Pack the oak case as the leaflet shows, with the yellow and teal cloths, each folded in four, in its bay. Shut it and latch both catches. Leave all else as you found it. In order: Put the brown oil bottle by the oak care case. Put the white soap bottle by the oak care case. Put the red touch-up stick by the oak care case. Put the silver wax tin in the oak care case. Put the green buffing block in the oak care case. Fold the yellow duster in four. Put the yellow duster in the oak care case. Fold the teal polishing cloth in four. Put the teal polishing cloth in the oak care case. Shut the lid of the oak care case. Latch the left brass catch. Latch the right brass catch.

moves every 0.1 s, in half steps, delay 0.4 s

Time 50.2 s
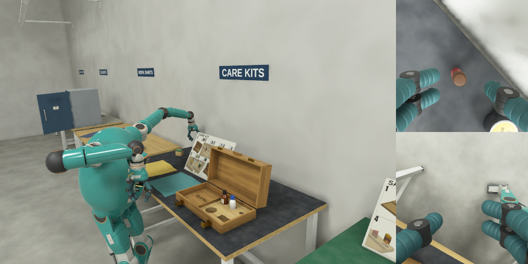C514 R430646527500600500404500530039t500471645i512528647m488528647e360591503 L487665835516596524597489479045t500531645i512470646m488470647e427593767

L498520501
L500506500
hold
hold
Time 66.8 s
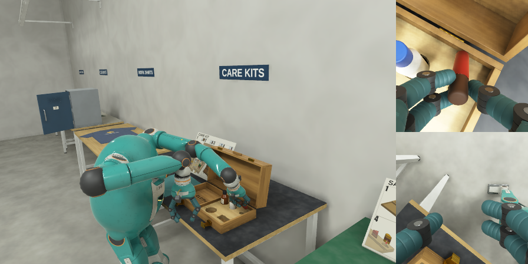C514 R482646484500600500401500516039t500471645i512528647m488528647e416591450 L549673559532584544587492451008t500513645i512486645m488490646e490613595

L502474502
L500462498500500500500
L497462496
L498478498
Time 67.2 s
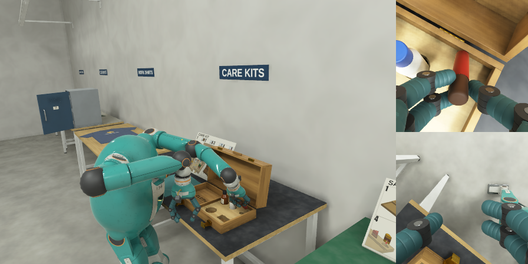C514 R482646484500600500401500516039t500471645i512528647m488528647e416591450 L549673559532584544587492451008t500513645i512486645m488490645e490613596

hold
L500500500
hold
L500502500
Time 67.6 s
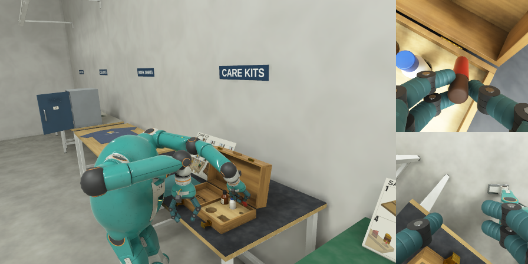C514 R482646484500600500401500516039t500471645i512528647m488528647e416591450 L549666559532584544587492451008t500513645i512485646m488490645e491609596

L503510506
L505518509
L505522507
L502524502
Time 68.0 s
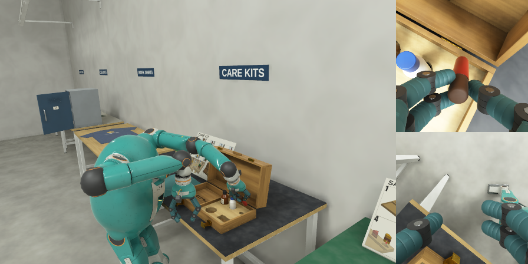C514 R482646484500600500401500516039t500471645i512528647m488528647e416591450 L549666559532584544587492451008t500513645i512485646m488490645e491609596

L500530500
L500532500
L500522500
hold
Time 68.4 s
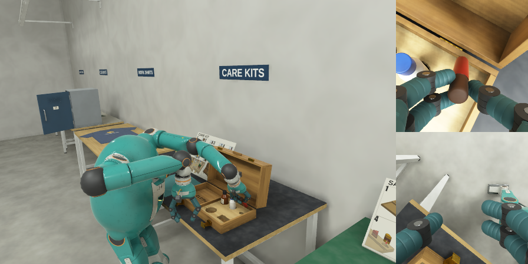C514 R482646484500600500401500516039t500471645i512528647m488528647e416591450 L550670560532584544587492451008t500513645i512485646m488490645e492610597

Li500506499
hold
L507506507
L505490505
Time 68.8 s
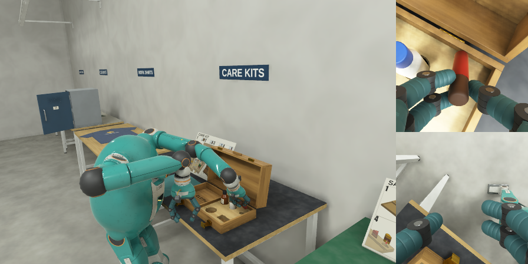C514 R482646484500600500401500516039t500471645i512528647m488528647e416591450 L549674559532584544587492451008t500513645i512486645m488490645e490613596

L505474503
L502464498
L495462495
L495478497
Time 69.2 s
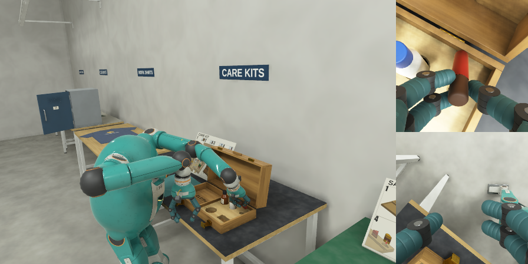C514 R482646484500600500401500516039t500471645i512528647m488528647e416591450 L549673559532584544587493451008t500513645i512485645m488490645e490614595

hold
hold
L500500500
L497496496
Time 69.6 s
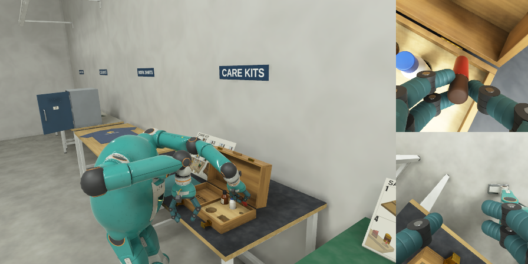C514 R482646484500600500401500516039t500471645i512528647m488528647e416591450 L549667559532584544587492451008t500513645i512485646m488490645e491609597

L490482483490494501500
L483466466478488503500
L478450457467480507500
L476444457457472510500
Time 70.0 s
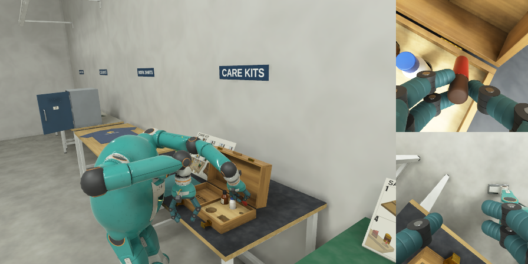C514 R482646484500600500401500516039t500471645i512528647m488528647e416591450 L549666559532584544587492451008t500513645i512485646m488490645e491609597

L485454478456466514500
L499474504458466518500i500507498m500508496
L517506534461466522500
L532532552463466523500
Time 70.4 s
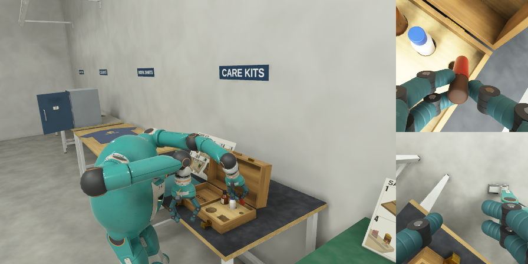C514 R482646484500600500401500516039t500471645i512528647m488528647e416591450 L544658551525592531592488463008t500513645i512485646m488490645e491604597

L531544550469472523500
L525540537478482517500
L513524518487492510500
hold
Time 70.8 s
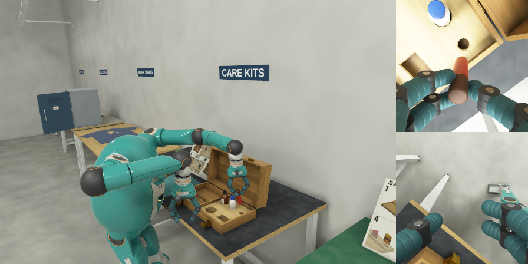C514 R482646484500600500401500516039t500471645i512528647m488528647e416591450 L545656553507600505599494491008t500513645i512485646m488491645e499601611

L500502500
hold
L500504502502500500500
L500518502
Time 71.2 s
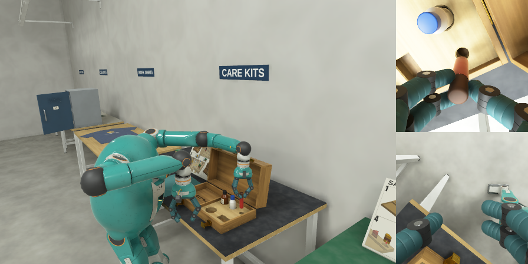C514 R482646484500600500401500516039t500471645i512528647m488528647e416591450 L549662559496599490600505503008t500513645i512485646m488491645e504608623

L501532504504500499500
L501532504
L500524500
L500524498
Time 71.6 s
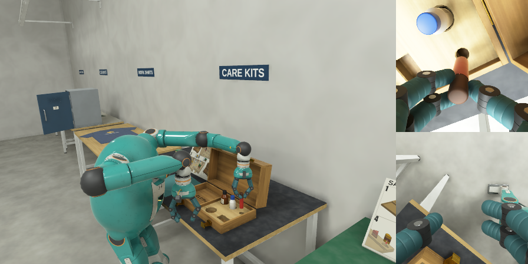C514 R482646484500600500401500516039t500471645i512528647m488528647e416591450 L549663560496599491600504503008t500513645i512485646m488491645e504608623

L500524500
L500526500
L500528500
L500520500
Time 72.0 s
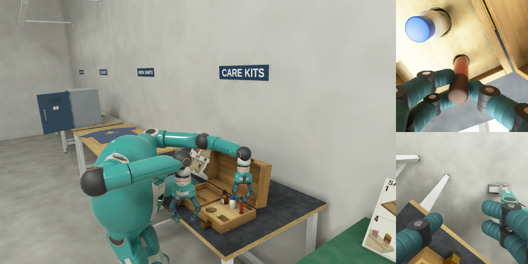C514 R482646484500600500401500516039t500471645i512528647m488528647e416591450 L550670560496600492600504503008t500513645i512485646m488491645e504611622

hold
hold
hold
Lt500496499i500504499m500504499
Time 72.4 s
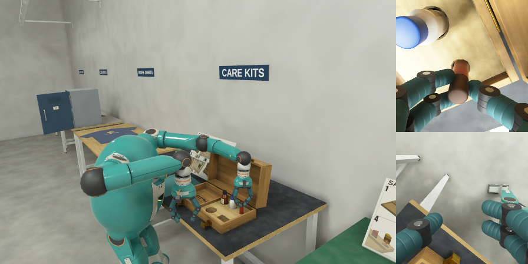C514 R482646484500600500401500516039t500471645i512528647m488528647e416591450 L550675560496600492600504503008t500513645i512485646m488491645e504614622

Lt500501500i500501500m500501500
Lt500501500i500498500m500498500
Lt500503500i500497500m500497500
L500500500t500503500i500496500m500496500
Lt500509500i500492500m500490501
Lt500516500i500484500m500481501
Lt500523500i500478500m500475501
Lt500527500i500474500m500471501
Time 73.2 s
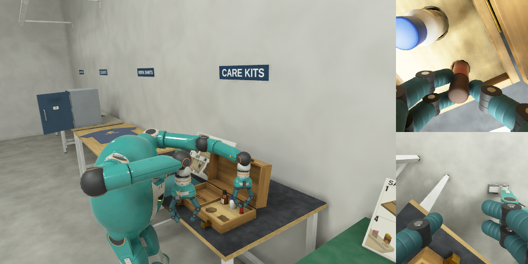C514 R482646484500600500401500516039t500471645i512528647m488528647e416591450 L550675560496600492600504503012t500515645i512483647m488489645e504615622

Lt500522500m500477501
Lm500485500
hold
hold
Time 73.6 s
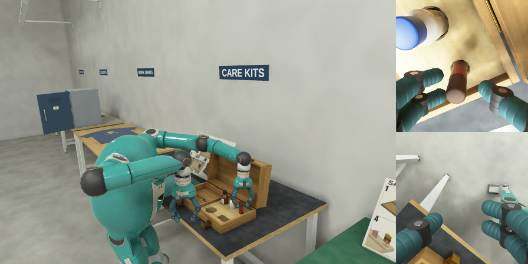C514 R482646484500600500401500516039t500471645i512528647m488528647e416591450 L550675560496600492600504503041t500529646i512470647m488473646e504615622

hold
L500488500
L500470500
L500448500
